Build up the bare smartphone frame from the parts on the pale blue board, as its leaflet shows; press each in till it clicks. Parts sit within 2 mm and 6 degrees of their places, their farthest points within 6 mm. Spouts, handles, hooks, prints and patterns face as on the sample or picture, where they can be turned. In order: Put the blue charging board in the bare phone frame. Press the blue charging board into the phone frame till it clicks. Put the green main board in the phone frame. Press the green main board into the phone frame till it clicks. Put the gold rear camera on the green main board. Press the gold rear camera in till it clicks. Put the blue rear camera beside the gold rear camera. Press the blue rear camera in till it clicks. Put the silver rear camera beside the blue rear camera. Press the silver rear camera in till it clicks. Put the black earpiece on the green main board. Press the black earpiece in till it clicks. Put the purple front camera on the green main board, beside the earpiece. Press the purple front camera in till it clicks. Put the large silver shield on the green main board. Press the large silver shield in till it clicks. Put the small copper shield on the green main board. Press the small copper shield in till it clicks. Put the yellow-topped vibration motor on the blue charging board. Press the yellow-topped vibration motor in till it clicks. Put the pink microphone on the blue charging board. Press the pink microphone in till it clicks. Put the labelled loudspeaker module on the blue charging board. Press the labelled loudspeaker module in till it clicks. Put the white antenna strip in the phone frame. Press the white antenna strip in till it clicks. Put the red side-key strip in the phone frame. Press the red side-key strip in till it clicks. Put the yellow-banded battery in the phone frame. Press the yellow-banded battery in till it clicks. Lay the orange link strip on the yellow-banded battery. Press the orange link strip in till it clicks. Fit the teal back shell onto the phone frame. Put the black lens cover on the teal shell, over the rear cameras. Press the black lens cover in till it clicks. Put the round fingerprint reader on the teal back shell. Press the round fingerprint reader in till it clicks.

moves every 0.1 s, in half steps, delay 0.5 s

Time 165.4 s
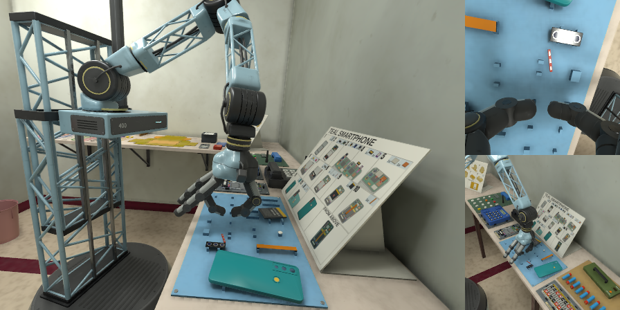C513 R500568381491600500400491497014t500480658i530622659m500517660r470624657e487418465

hold
hold
hold
hold
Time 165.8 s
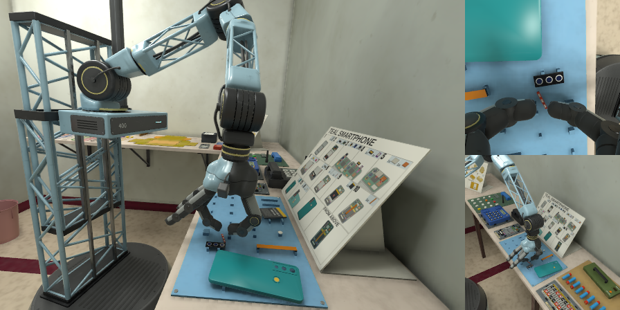C513 R499570367492600502403492523014t500480658i530622659m500517660r470624657e492426455

R502510500
R502518500
R502520500
R502516502
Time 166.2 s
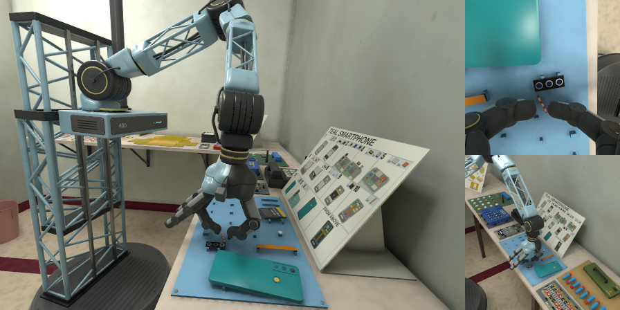C513 R498571367493600502403492524014t500480658i530622659m500517660r470624657e492427453

R500512502
R500508500
R498502500
R496500501
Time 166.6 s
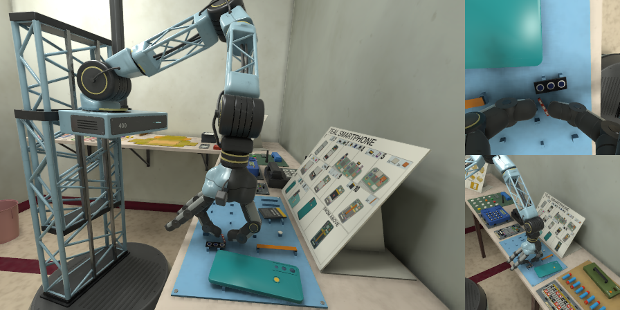C513 R499573367493600502403492524014t500480658i530622659m500517660r470624657e492428452

hold
hold
hold
Rt500502500i500503497m500496500
